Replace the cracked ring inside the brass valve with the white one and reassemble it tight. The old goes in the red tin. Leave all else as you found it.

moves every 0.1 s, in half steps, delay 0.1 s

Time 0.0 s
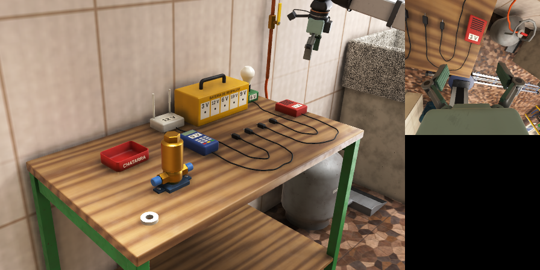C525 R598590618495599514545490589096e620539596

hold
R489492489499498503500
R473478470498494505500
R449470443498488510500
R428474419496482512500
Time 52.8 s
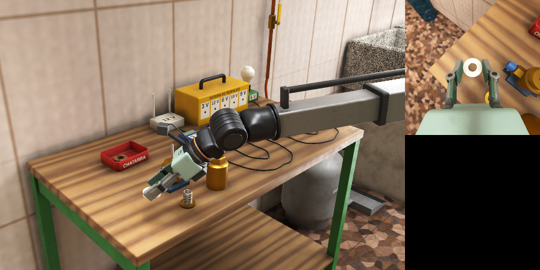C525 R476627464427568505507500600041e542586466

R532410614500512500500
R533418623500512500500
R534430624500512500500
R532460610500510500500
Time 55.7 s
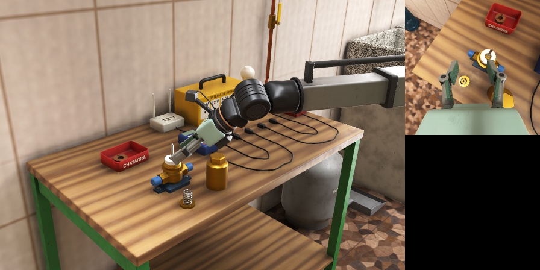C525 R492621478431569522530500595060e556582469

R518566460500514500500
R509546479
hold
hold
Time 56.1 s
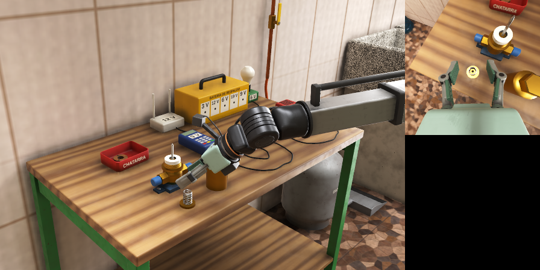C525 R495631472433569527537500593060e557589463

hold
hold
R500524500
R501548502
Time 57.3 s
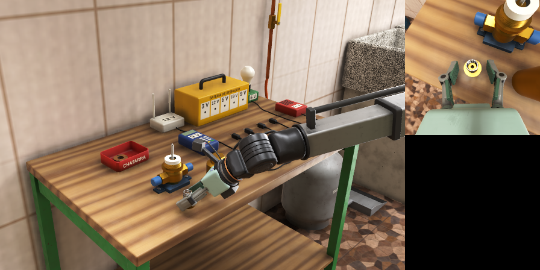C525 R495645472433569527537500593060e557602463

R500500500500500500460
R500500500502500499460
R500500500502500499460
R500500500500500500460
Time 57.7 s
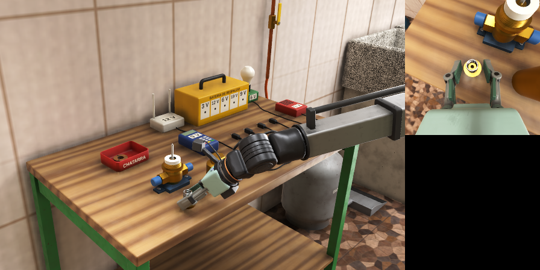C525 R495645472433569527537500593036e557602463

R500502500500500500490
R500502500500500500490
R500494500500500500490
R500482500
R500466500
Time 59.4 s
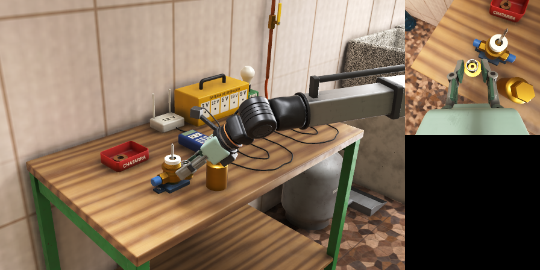C525 R492620479431569520528500596036e556581471

R461422590500482500500
R459442590501484502500
R467476576501488502500
R476502553501490502500
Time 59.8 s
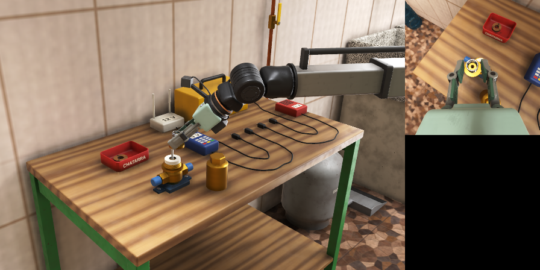C525 R486611491429569515520500598036e551572486

R488514529
hold
hold
hold
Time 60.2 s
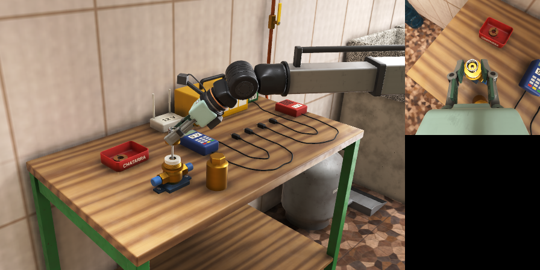C525 R485613495429569513518500598036e550573490

hold
R498506501
R496514500
R496522500
R497526499
R500538500
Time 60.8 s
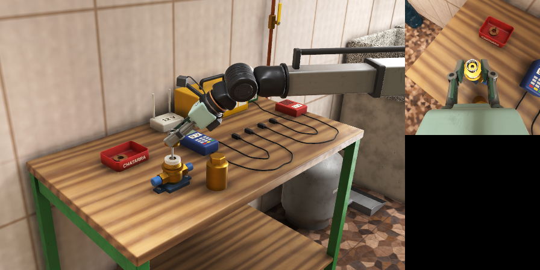C525 R484615495429569513518500598036e550576490

R500550500
R500552500
R500542500
R500524500
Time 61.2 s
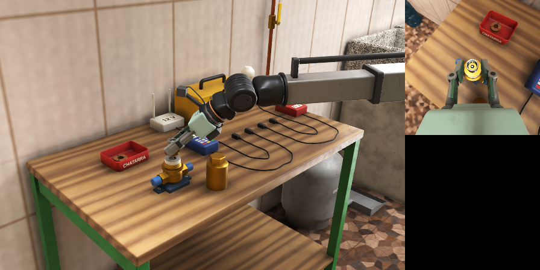C525 R484623495429569513518500598036e550583490

hold
hold
R500502500
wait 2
R500502500500500500520
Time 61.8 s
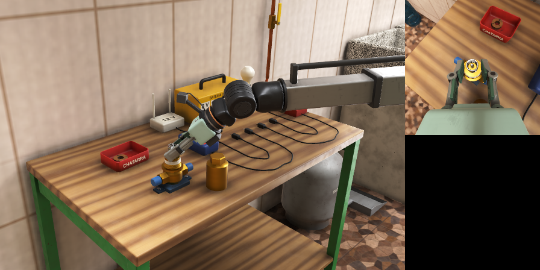C525 R484625495429569513518500598036e550584490

hold
hold
hold
hold
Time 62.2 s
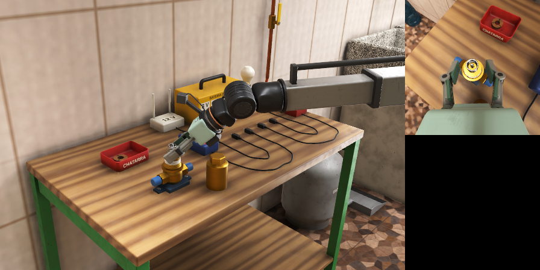C525 R484625495429569513518500598056e550584490

hold
R500488500
R500470500
R511458500499500498504
R529458501497500497500
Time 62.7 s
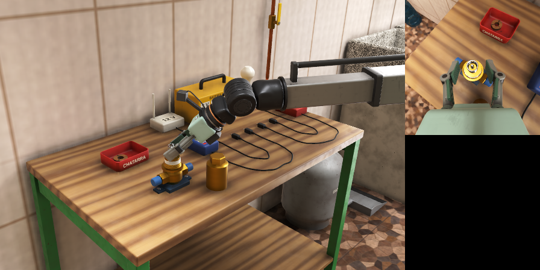C525 R484622495429569513518500598056e550581490

R556468501494498496500
R587478501493496494500
R608486501492496492500
R617490501492496492500
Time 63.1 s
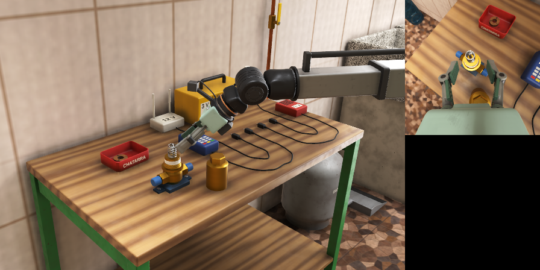C525 R496617495431571509516503599060e560576492

R611492502492496492500
R594494502493496494500
R565494501494498496500
hold
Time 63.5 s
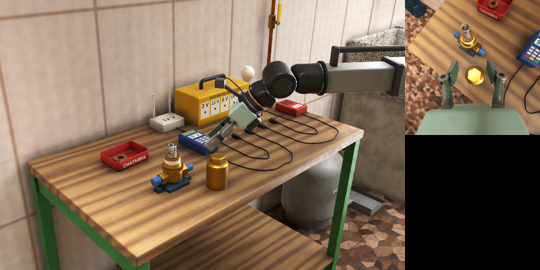C525 R512616495433574505514506599060e575574495

hold
R504500500
hold
hold
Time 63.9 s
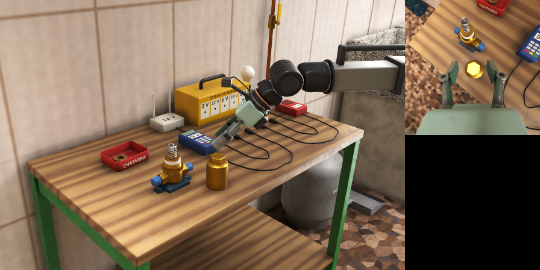C525 R514616495433574505515507599060e577573495

R500506500498500490496
R498510501498502479500
R496516500495502467500
R496518500494504459500
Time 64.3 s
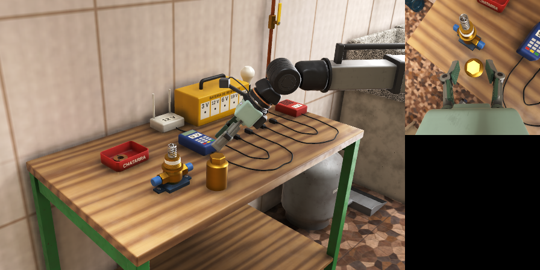C525 R514617495440580504516507599056e573571495

R496520500494504455500
R496520500495504452500
R496520500495504452500
R497520499495506452500
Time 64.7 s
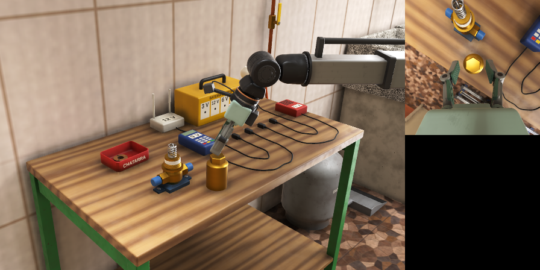C525 R513620495462593503520505598056e559568496

R499520498496506454500
R499520498496506454500
R501518497495504457500
R502518499495504461500
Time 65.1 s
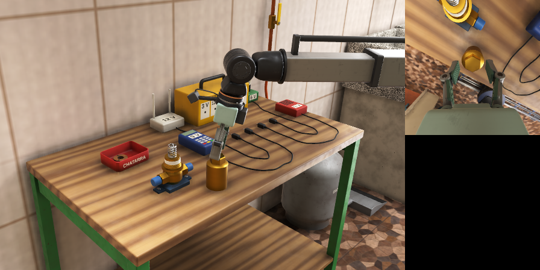C525 R513624495487599501524502597056e545568496

R502522499497502473500
R500526500499502483500
R500522500
R500514500
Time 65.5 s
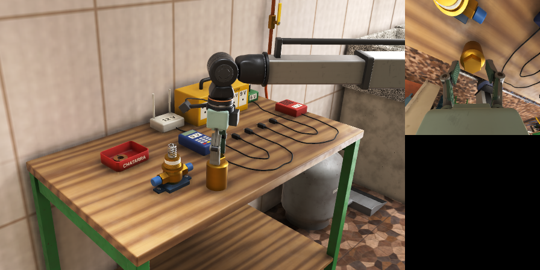C525 R513628495500600500525500597056e538570497

hold
hold
R500502500500500500460
R500500500500500500460
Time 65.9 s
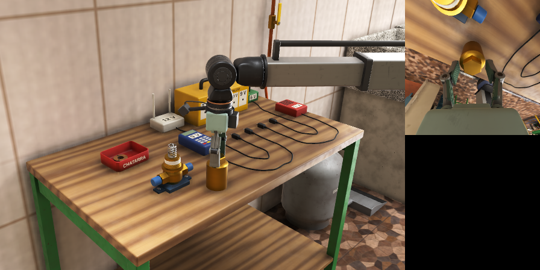C525 R513628495500600500525500597056e538571497

R500500500500500500460
R500500500500500500460
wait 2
R500492500
R500478500
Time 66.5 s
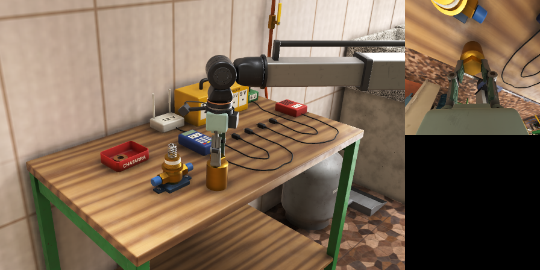C525 R513628495500600500525500597035e538571497

R500460500
R500444500
R500446500
hold
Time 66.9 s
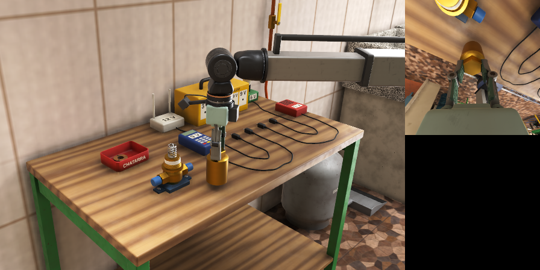C525 R513620495500600500525500597035e538565497

hold
R500492500
hold
hold
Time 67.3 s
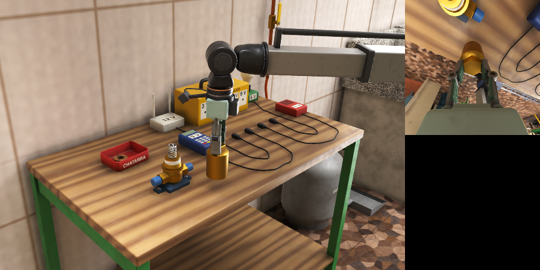C525 R513619495500600500525500597035e538563497

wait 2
R496468500500498500500
R485436500500494500500
R465404499500492500500
R442392500500490500500
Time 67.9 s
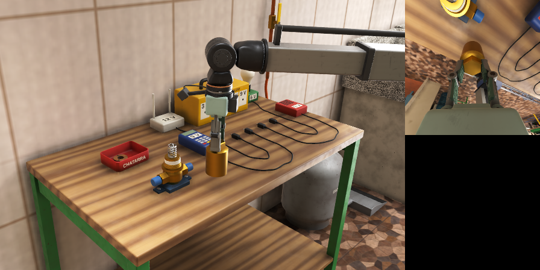C525 R512614495500600500524500597035e536557497

R418398501500488500500
R401408502500488500500
R390428502500488500500
R388450501500490500500
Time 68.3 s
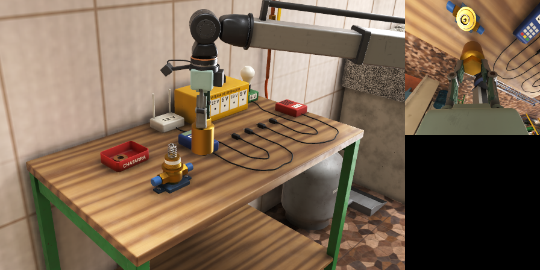C525 R499598495500600500517500598035e521543497

R409486501500492500500
R437520500500494500500
R468556500
R487578501499498503500
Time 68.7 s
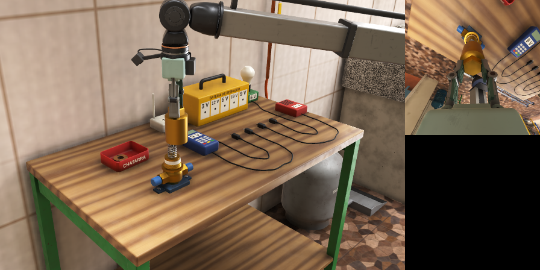C525 R484598495501600500513500599035e509544497

R496576500
R500558500
R500540500500500500500
R500528500
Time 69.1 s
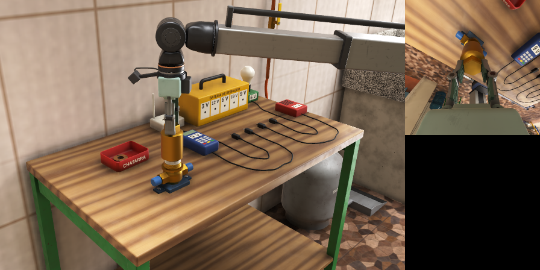C525 R484608495500600500512500599035e509554497

R500516500
hold
hold
R501500502500544500500
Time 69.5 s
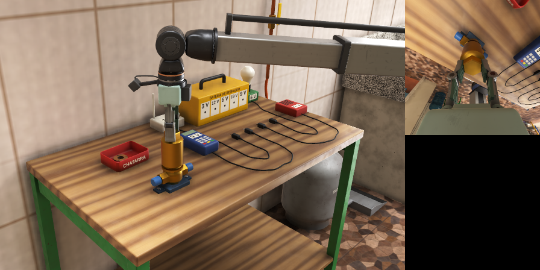C525 R484611495500600500512500599035e509556497

R501500502500588500500
R501500502500622500500
R501500502500634500500
R501500502500638500500
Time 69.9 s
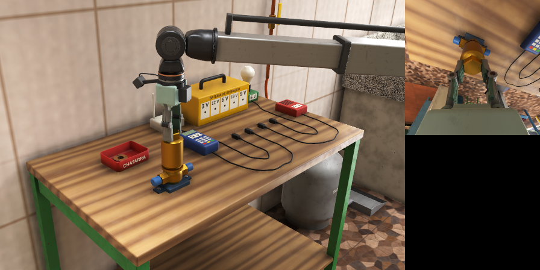C525 R484611495500600500555500584035e509556497

R501500502500640500500
R501500502500642500500
R501500502500642500500
R501500502500642500500
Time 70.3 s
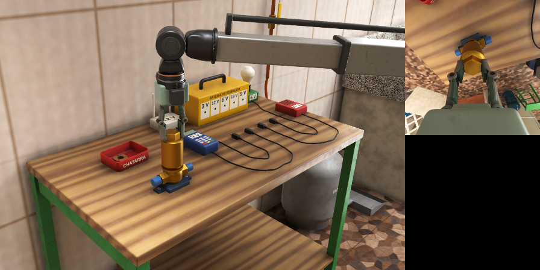C525 R484611495500600500598500521035e509556497

R501500502500642500500
R501500502500642500500
R501500502500640500500
R501500502500640500500
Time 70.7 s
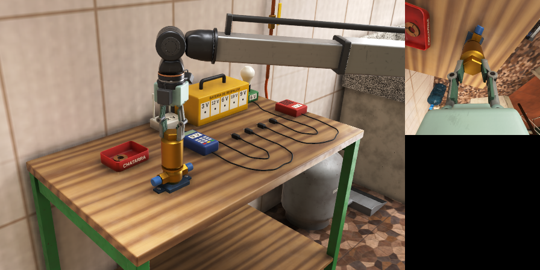C525 R484611495500600500584500445035e509556497

R501500502500640500500
R501500502500642500500
R503500501500642500500
R503500501500642500500
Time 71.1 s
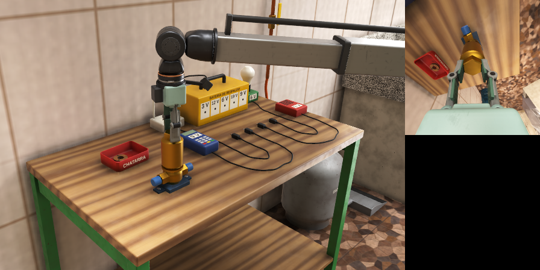C525 R484611495500600500511500401035e508556497

R503500501500642500500
R503502501500642500500
R503502501500640500500
R503502501500640500500
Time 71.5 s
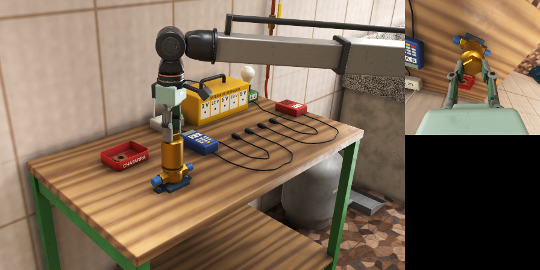C525 R484612495500600500445500417035e508556497

R503502501500640500500
R503502501500642500500
R503502501500642500500
R503502501500642500500
